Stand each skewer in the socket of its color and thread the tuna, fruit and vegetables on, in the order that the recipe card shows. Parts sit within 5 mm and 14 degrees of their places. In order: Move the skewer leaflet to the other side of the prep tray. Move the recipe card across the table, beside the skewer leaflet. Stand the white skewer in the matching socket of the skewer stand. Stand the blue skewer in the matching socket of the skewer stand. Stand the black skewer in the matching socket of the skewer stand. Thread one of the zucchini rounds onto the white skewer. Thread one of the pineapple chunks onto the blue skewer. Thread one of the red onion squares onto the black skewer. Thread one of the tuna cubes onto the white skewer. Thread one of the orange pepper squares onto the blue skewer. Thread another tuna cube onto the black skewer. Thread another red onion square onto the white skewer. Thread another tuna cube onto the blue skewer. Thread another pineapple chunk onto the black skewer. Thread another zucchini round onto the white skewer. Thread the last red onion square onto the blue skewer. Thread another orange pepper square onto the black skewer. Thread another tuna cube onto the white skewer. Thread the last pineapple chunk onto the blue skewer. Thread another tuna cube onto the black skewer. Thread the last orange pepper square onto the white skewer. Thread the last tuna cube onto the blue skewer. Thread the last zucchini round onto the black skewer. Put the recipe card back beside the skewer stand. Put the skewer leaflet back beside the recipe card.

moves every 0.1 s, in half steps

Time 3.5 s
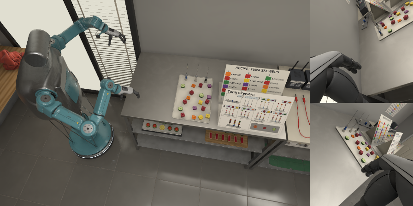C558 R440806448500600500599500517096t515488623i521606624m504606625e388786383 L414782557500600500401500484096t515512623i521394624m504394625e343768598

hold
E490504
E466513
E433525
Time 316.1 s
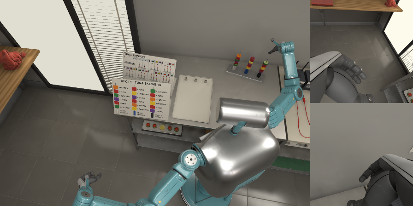C558 R693785522474589537582500558030t515516624i515577625m506544574e691779427 L410776312541567561590458486036t515479625i521428626m504428625e476767269

R500500500
hold
hold
B502503500
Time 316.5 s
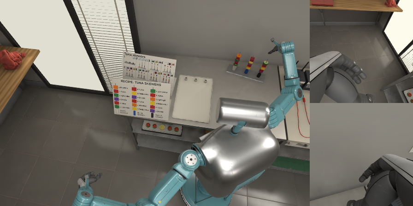C558 R693785522474589537582500558030t515516624i515577625m506544574e691779426 L410776312541567561590458486036t515479625i521428626m504428625e476767269

B509512500
B519524500
B527535499
B532541499
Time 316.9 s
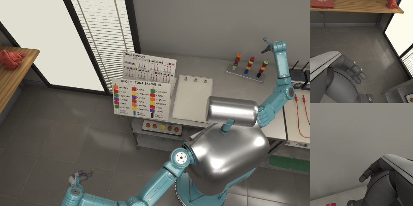C558 R679785525474589537582500558030t515516624i515577625m506544574e680779429 L396776315541567561590458486036t515479625i521428626m504428625e464767272

B533542499
B530538499
B523530499
B514518500
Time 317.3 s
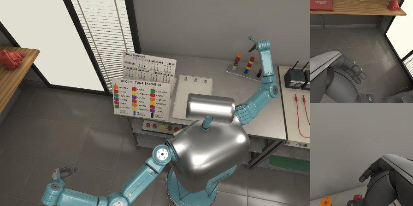C558 R661785529474589537582500557030t515516624i515577625m506544574e659779433 L377776320542567561589458486036t515479625i521428626m504428625e443767277

hold
hold
hold
hold
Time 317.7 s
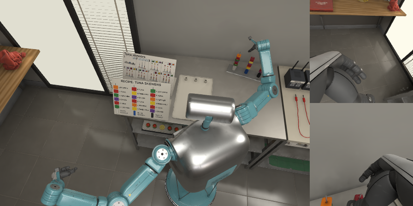C558 R660785529474589537582500557030t515516624i515577625m506544574e658779433 L377775320541567561590458486036t515479625i521428626m504428625e442767277

hold
hold
hold
hold
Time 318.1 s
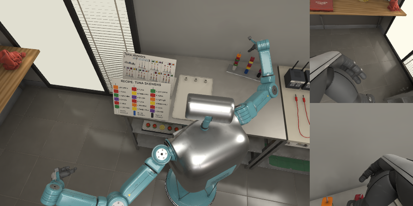C558 R660785529474589537582500558030t515516624i515577625m506544574e658779433 L376776320541567561590458486036t515479625i521428626m504428625e442767277

hold
Ri500501500
Rt500496501i501506501m499500507
Rt500486502i502515502m499506526
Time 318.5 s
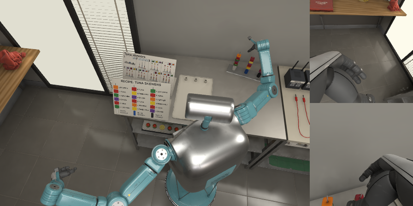C558 R660785529474589537582500558034t515513625i516582626m506543579e657779433 L376776320541567561590458486036t515479625i521428626m504428625e442767277

Rt500478500i505522500m498531545
Rt501478498i504517498m501556542
Rt501485497i502510497m502551523
Rm499529505
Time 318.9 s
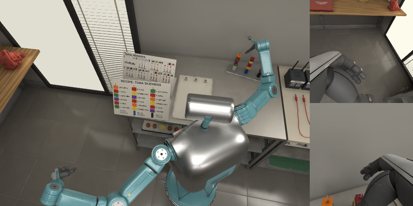C558 R660785529474589537582500558093t515490623i521600626m506595626e657779433 L376776320541567561590458486036t515479625i521428626m504428625e442767277

Rt500497499i501506498m498515499
Rm498509500
Rt500502501i500502499m499501500
R491500497500498500500t500512501i500496500m500490500
